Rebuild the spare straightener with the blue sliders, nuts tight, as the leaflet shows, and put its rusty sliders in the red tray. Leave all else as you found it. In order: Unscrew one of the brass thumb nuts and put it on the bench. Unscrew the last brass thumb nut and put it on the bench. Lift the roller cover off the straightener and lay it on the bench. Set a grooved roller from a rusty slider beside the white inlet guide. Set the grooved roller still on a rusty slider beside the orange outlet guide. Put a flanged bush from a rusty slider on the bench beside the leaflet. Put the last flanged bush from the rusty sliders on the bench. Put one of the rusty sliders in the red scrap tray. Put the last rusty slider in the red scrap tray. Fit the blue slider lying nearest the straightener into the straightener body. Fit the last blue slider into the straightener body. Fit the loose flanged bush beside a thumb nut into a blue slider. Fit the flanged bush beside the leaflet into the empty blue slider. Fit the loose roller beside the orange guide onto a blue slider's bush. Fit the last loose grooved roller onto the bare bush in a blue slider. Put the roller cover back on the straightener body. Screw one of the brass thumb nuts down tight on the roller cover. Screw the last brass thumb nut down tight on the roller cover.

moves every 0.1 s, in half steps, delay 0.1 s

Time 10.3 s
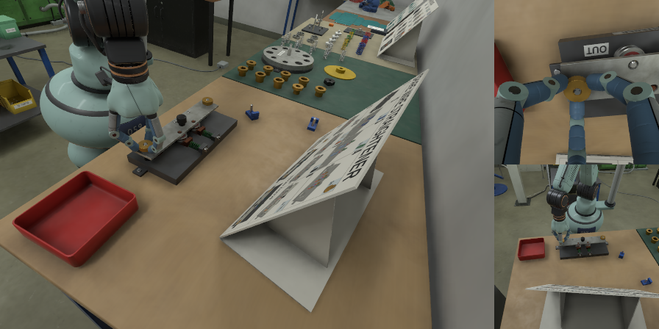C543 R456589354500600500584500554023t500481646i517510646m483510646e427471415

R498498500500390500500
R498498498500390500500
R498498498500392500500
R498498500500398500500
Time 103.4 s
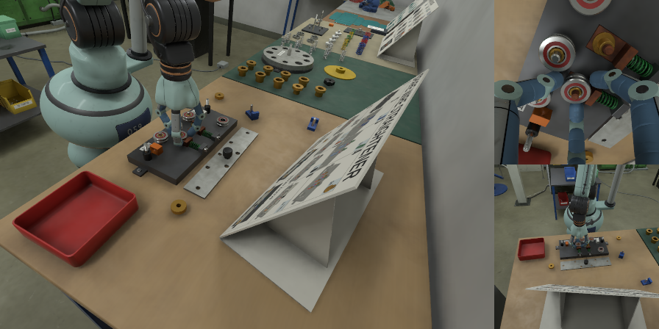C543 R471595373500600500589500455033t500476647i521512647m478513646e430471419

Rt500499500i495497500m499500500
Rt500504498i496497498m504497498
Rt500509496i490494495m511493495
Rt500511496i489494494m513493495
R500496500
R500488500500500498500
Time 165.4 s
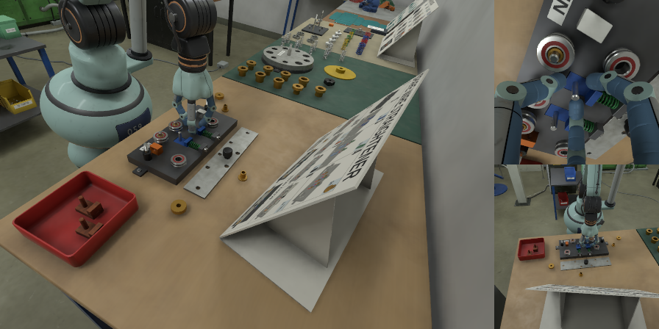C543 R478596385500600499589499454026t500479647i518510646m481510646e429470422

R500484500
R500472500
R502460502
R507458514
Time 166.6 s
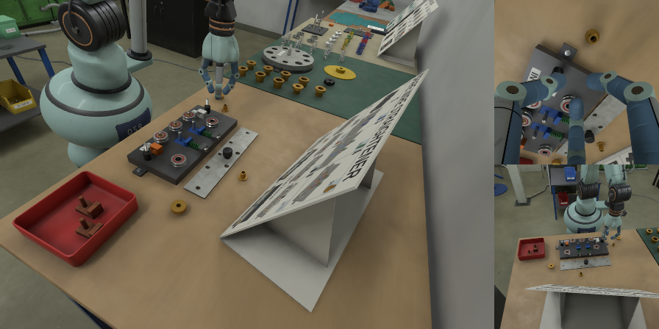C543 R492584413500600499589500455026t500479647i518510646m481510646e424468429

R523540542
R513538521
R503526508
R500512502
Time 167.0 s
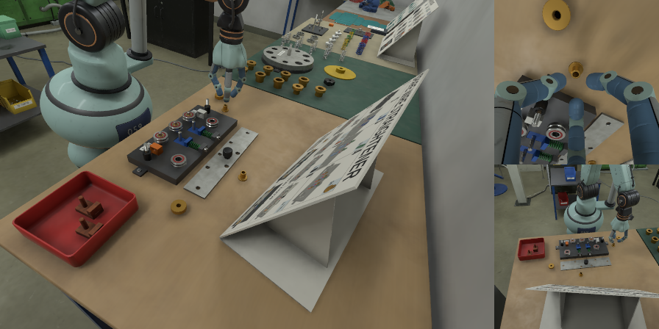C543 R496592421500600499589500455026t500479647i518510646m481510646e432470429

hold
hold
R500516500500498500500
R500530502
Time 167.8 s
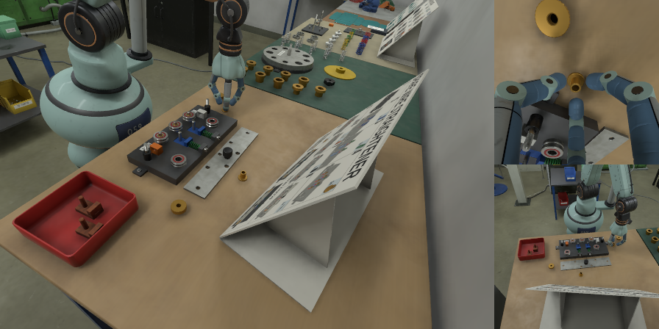C543 R496599422500600500590500456026t500479647i518510646m481510646e437472428

R500506500
hold
hold
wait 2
R498498502
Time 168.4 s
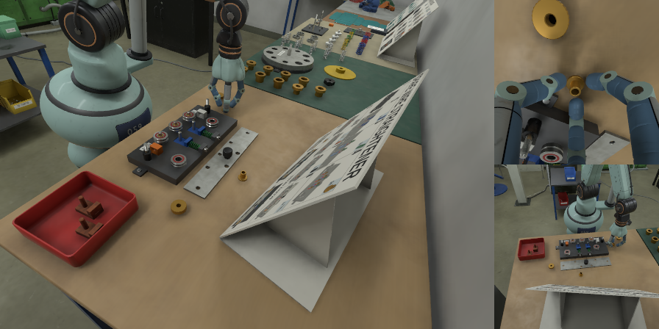C543 R496600422500600500590500456026t500479647i518510646m481510646e438472428

hold
R500500500
hold
hold
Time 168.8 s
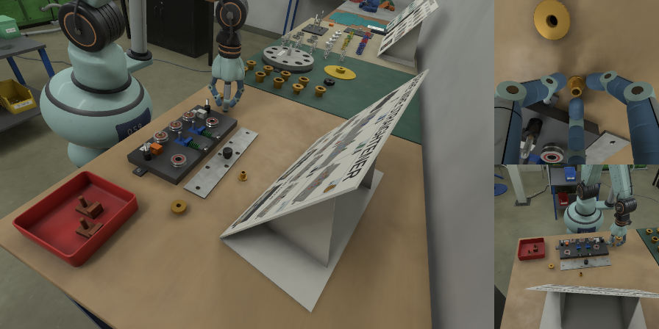C543 R496600422500600500590500456026t500479647i518510646m481510646e438472428

Rt500505500i496498500m504498500
hold
Rt500506500i496498500m504498500
Rt500505500i496498500m504498500
Rt500505500i496498500m504498500
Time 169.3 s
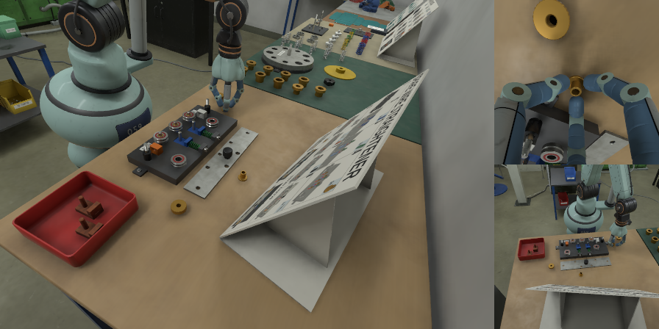C543 R496600422500600500590500456018t500483647i515508647m485509646e438472428

Rt500505500i496498500m504498500
Rt500506500i496497500m504498500
Rt500501500i495497500m501500500
Rt500503498i497498498m503498498
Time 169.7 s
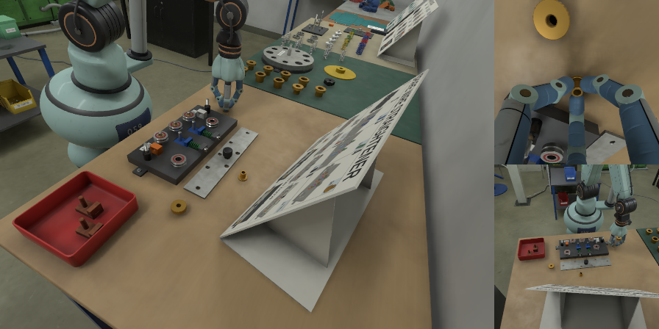C543 R496600422500600500590500456010t500489647i511507647m488507647e438472428

Rt500506496i493496495m508495495
Rt500506497i495497496m507495496
Rt500504498i496498497m506496497
Ri496499498
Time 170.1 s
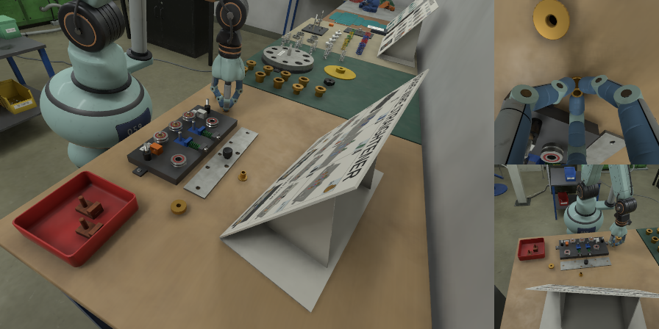C543 R496600422500600500590500456008t500489647i510505646m488507647e438472428

hold
hold
R500488500502500500500
R498474500i495498498
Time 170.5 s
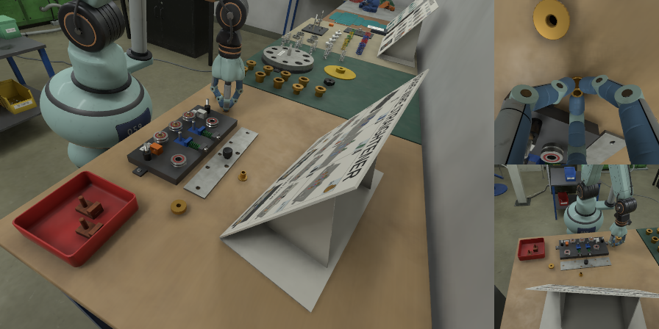C543 R496600422500600500590500456008t500489647i510506646m488507647e438472428

R498456496t500504498
R495444490m506495497
R486436473
R475438450t500505498i494498497m507495496
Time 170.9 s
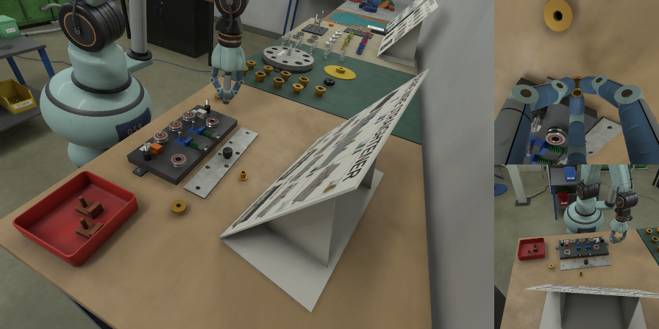C543 R496591421500600501590500456008t500489647i510506646m488507647e431470429

R462460427i493497497
R454484411m508495496
R450496405m507495496
R452502407i494498497
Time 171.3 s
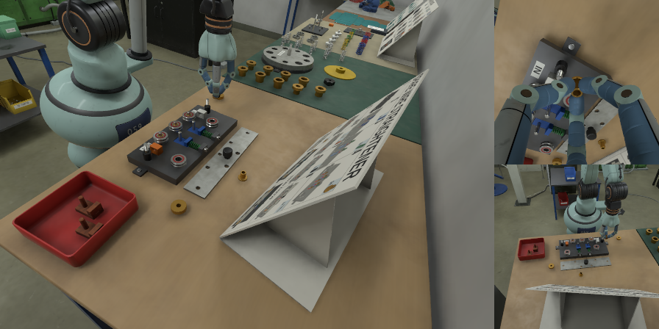C543 R488582406501600501590500456008t500489647i510506646m488507647e422467429

R459512419
R466522434
R478526461
R491524481
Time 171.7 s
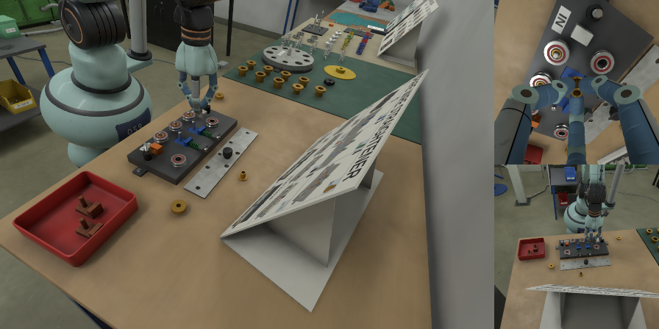C543 R479584388501600501590500456008t500489647i510506646m488507647e422467427

R498514494
hold
hold
R498502502
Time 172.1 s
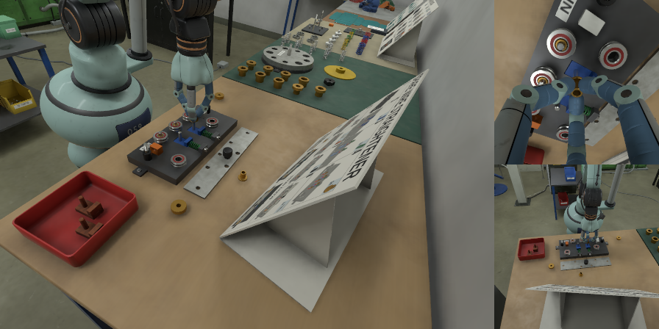C543 R478587386500600501590500456008t500489647i510506646m488507647e424468426

R498504504498500500500
R498504502
R500506500
R500508500
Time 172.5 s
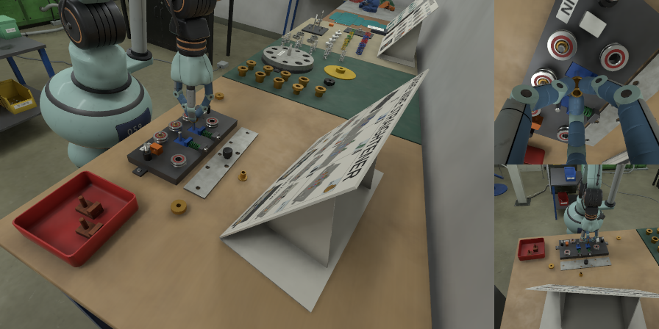C543 R477588386500600500590500456008t500489647i510506646m488507647e424468426

R500510500
R500512500
R500516500
R500518500
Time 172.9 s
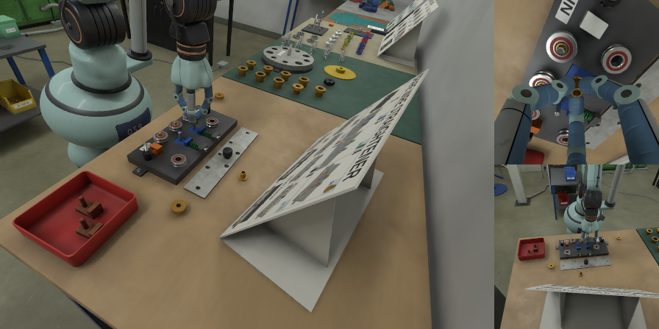C543 R477590386500600500590500456008t500489647i510506646m488507647e426468425

R500518500
R500518500
R500516500
R500510500
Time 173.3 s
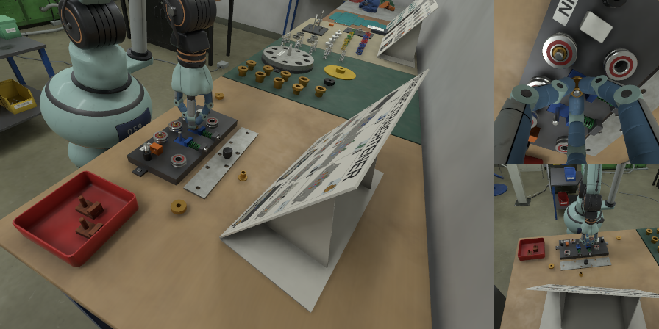C543 R477594386500600500590500456008t500489647i510506646m488507647e428469423

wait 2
Rt500503499i497499499m504498499
Rt500499500i499500500m501500500
R500500500t500498500i502501500m498501500
Rt500496500i504502500m496502500
Rt500490500i508505500m492504500
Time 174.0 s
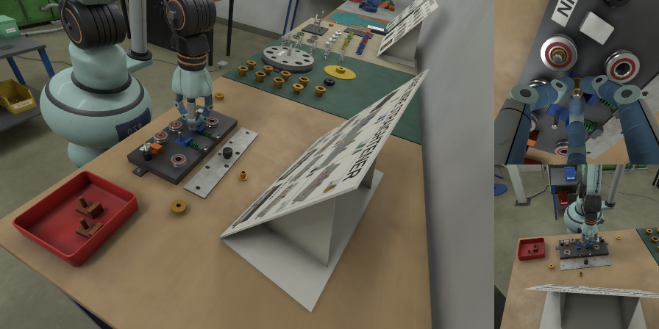C543 R477595386500600500590500456010t500488647i511506647m487508647e429470423

Ri507504500m493504500
Rt500494500m497502500
Ri502501500
hold
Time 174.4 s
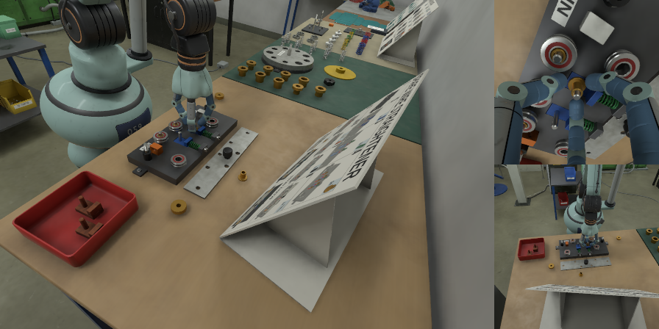C543 R477595386500600500590500456027t500479647i518510646m480511647e429470423

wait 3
R500496500
R500490500
R500480500
R500468500
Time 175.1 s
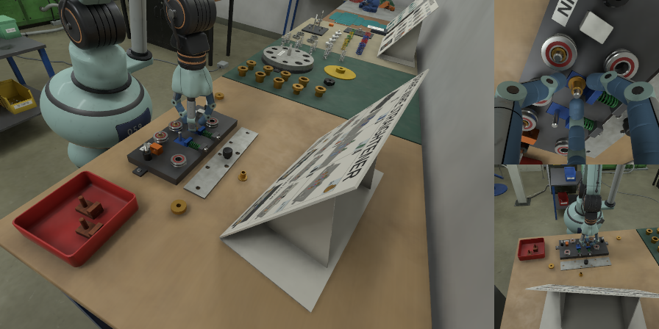C543 R477594386500600500590500456027t500479647i518510646m481511647e428469423

R506464492
R521472477
R539482458
R556492441
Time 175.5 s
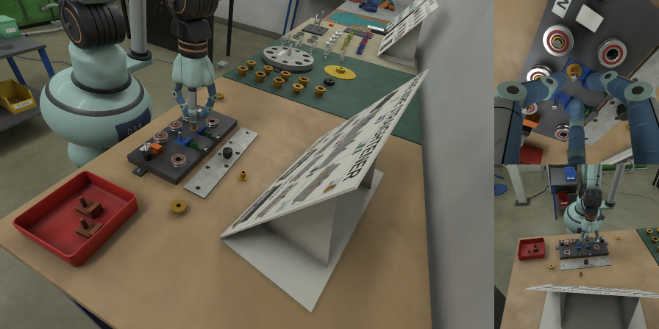C543 R479587384500600500590500456027t500479647i518510646m481511647e426469425

R569498428
R573502422
R573504420
R573506420
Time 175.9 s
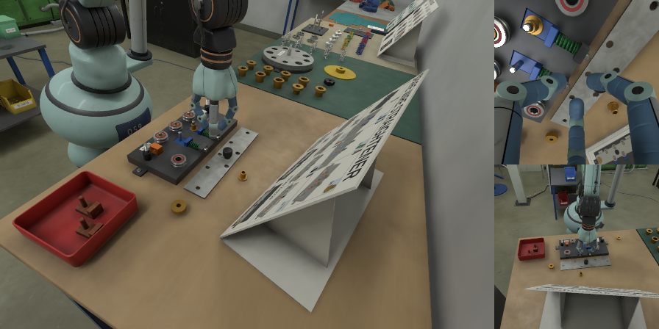C543 R493587369500600500590500456027t500479647i518510646m481511647e437474415

R569510426
R558518438
R541522458
R521522479498502498500
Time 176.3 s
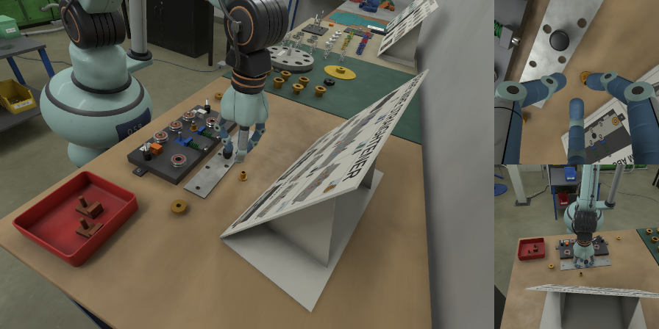C543 R508589353499600500590501456027t500479647i518510646m481511647e450485403

R506518492
hold
R500500500
hold
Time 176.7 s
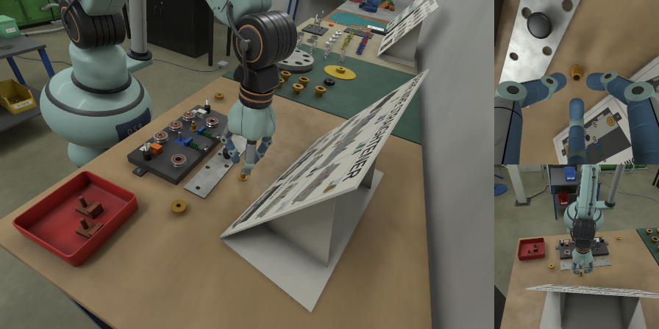C543 R510593350500600500589500455027t500479647i518510646m481511647e452488401

hold
R502516500500498500500
R502532500
R502532500
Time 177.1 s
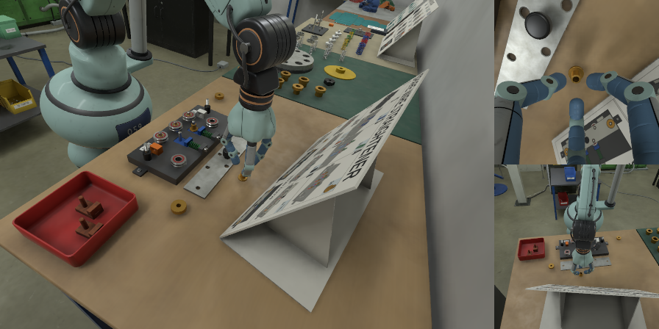C543 R511595350500600500590500456027t500479647i518510646m481511647e453488401

R500524500
R500516500
R500512500
R500508500
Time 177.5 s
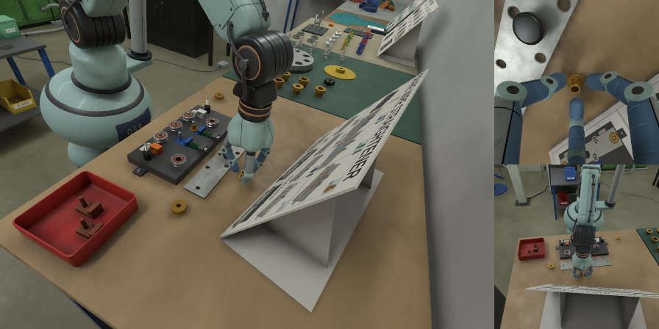C543 R511600350500600500590500456027t500479647i518510646m481511647e455490399

hold
hold
hold
R498498500502500500500
hold
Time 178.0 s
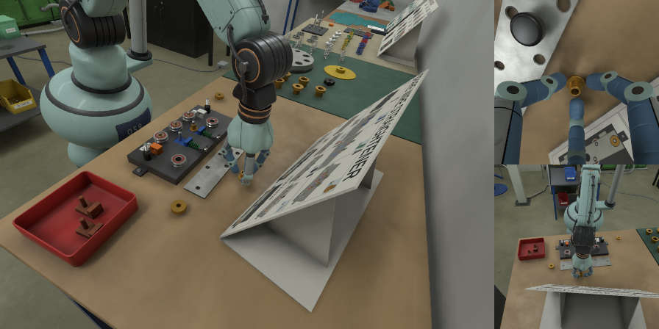C543 R511600350500600500590500456027t500479647i518510646m481511647e455491399

hold
R500500502
hold
hold
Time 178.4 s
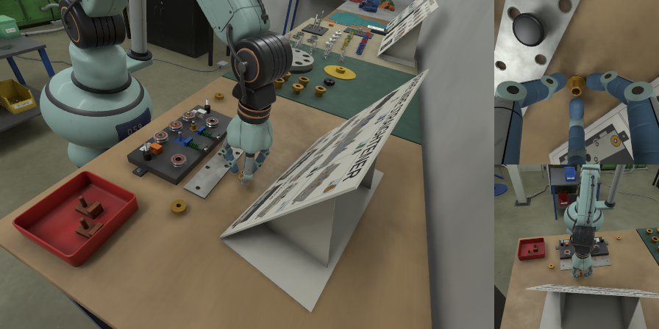C543 R511600350500600501590500456027t500479647i518510646m481511647e455491399

Rt500506500i496498500m505497500
hold
Rt500506500i496498500m505497500
Rt500506500i496497500m505497500
Rt500506500i496497500m505497500
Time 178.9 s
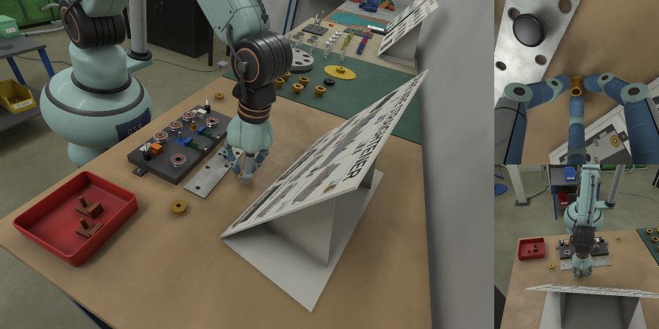C543 R511600351500600501590500456017t500484647i515509646m485508647e455491399

Rt500506500i496497500m505497500
Rt500501499i496498500m501499499
Rt500503499i499500500m503498499
Rt500506497i495497497m507496496
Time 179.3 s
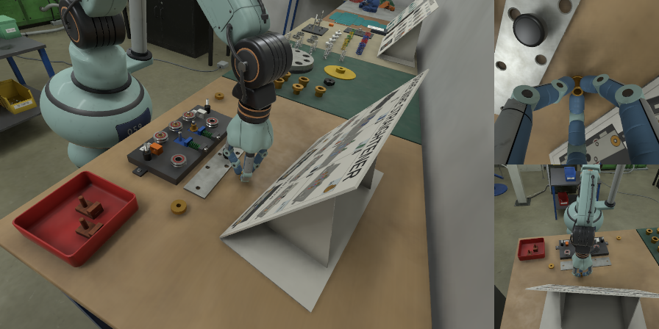C543 R511600351500600501590500456009t500489648i512506647m488507648e455491399

Rt500508497i493496496m510494495
Rt500506497i494497496m508495496
Rt500505498i495498498m507495497
Rm506495497
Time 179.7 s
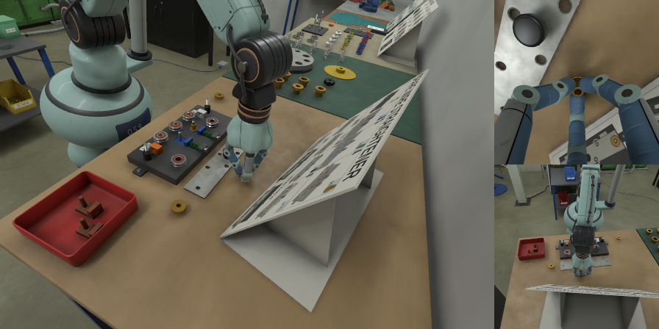C543 R511600351500600501590500456008t500490647i511506647m489507647e455491399

Rt500504498i495498498
hold
R500498500
R500488500
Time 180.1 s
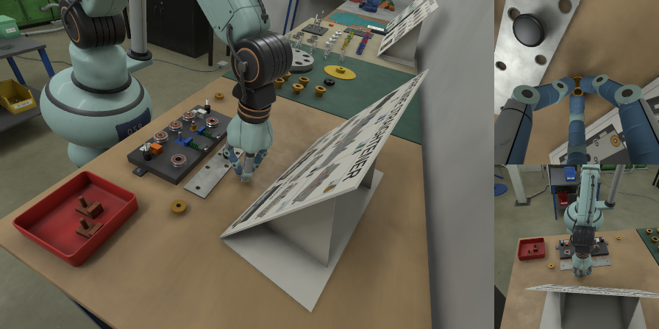C543 R511600351500600501590500456008t500489647i511506647m489507648e455491399

R500476500498500500500
R496462502
R492450505
R477444513
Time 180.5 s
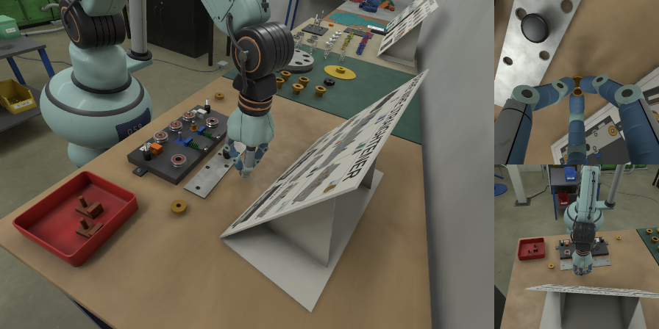C543 R510595351500600500590500456008t500489647i511506647m489507648e453488401

R460444524
R440460536
R423480543
R417494547t500505498i494497497m507495496
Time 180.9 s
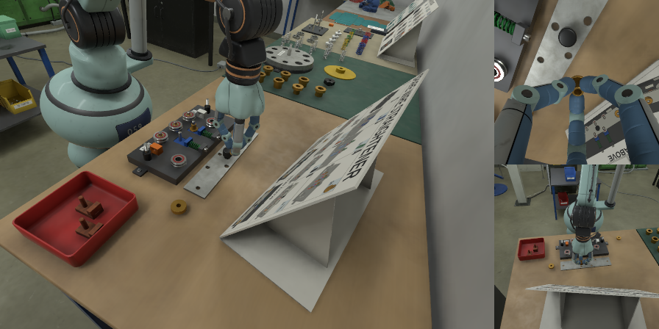C543 R502584356501600499590499456008t500489647i511506647m489507648e444480407

R419500549t500506497i493497496m508494495
R419502549i493496496m509494495
R421502547
R433508540
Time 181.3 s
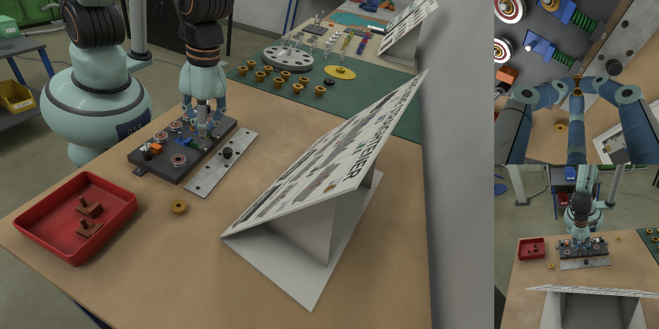C543 R484584366501600499590499456008t500490647i511506646m489507647e432472417

R448514531
R469516518t500505498i494498497m507495496
R486514507t500504498i495499498
R494510502
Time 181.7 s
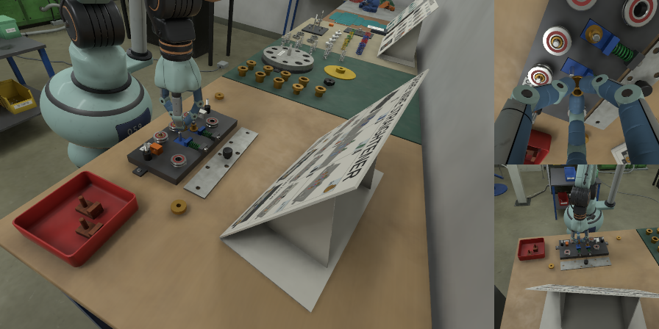C543 R472586373501600499590499455008t500489647i511506646m489507647e425469423

hold
hold
hold
R500500500
R498502500
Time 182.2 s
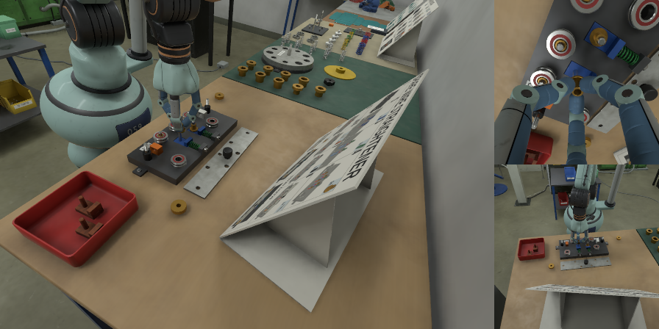C543 R471587373500600500590500455008t500489647i511506646m489507647e425469423

R496504500
R498506500
R500508500
R500510500
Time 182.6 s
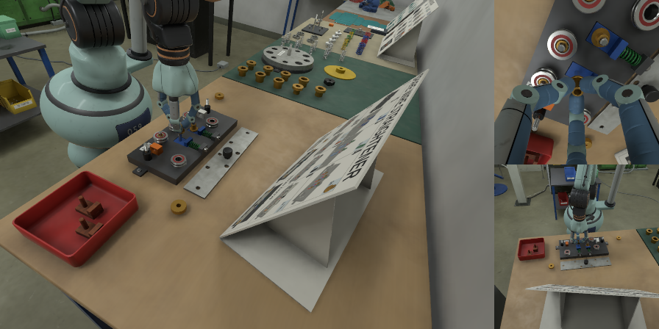C543 R471588373500600500590500455008t500489647i511506646m489507647e426469423

R500514502
R500516502
R500518500
R500518500
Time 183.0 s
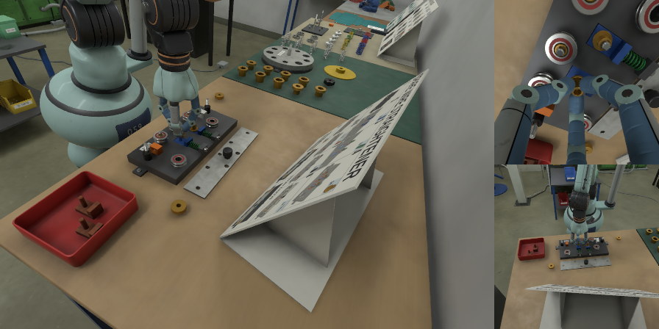C543 R471591373500600500590500456008t500489647i511506646m489506647e427469421

R500518500t500505498i495497497m507496496
R500516500
R500510500
hold
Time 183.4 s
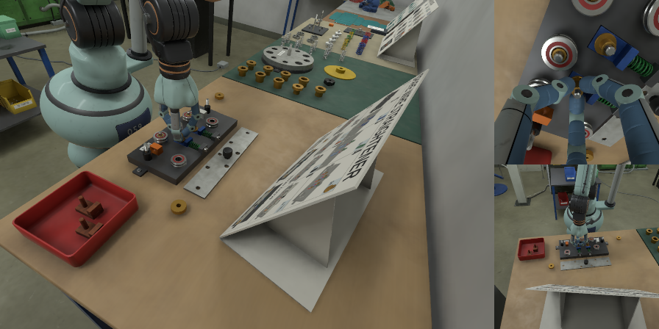C543 R471595373500600500590500456008t500489647i511506646m489507647e429470419

hold
Rt500502499i497499499m503498498
Rt500499500i499500500m501500500
Rt500498500i502501500m498501500
Rt500496500i504502500m496502500
Rt500489500i509506500m491505500
Rt500481499i516510500m485508499
